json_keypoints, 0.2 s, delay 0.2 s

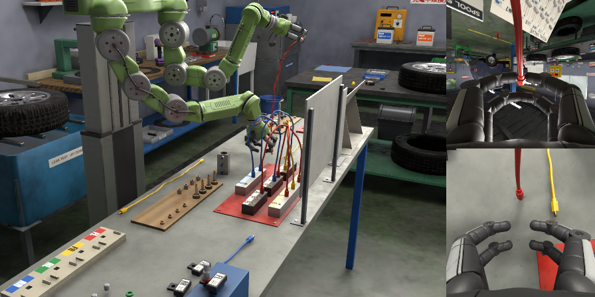R 475 281 39, 13 40 -91, 99 -6 12, 28, tips 18 -22 130, 18 22 131, -18 22 131, -18 -22 131. L 557 479 503, 68 63 -38, -68 73 0, 8, tips 19 12 130, 18 -12 130, -18 -5 131, -18 5 130. Base. Camera 1195 -1487 720, -43 84 -34, 89 46 1
{"right": {"points": [459.2, 232.3, 147.3, 451.3, 282.0, 35.8, 498.5, 279.3, 41.4], "thumb": [18.5, -21.8, 130.4], "index": [18.4, 21.8, 130.9], "middle": [-18.4, 21.5, 130.5], "ring": [-18.4, -21.8, 130.8]}, "left": {"points": [475.5, 403.1, 548.8, 547.4, 489.0, 503.4, 566.7, 468.2, 503.5], "thumb": [18.6, 12.3, 130.3], "index": [18.4, -12.1, 129.9], "middle": [-18.4, -4.6, 130.7], "ring": [-18.4, 5.2, 130.4]}, "base": [0.0, 0.0, 0.000]}

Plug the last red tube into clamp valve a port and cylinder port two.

{"right": {"points": [468.7, 279.7, 111.8, 462.3, 333.1, 1.9, 509.3, 333.4, 9.6], "thumb": [18.5, -22.4, 130.3], "index": [18.4, 22.1, 131.1], "middle": [-18.4, 21.8, 130.6], "ring": [-18.4, -22.3, 130.8]}, "left": {"points": [475.4, 403.0, 549.1, 550.1, 485.8, 503.6, 563.7, 471.1, 503.7], "thumb": [18.2, -4.8, 118.2], "index": [16.4, 12.9, 111.9], "middle": [-18.4, 20.9, 109.2], "ring": [-18.4, -20.3, 109.9]}}
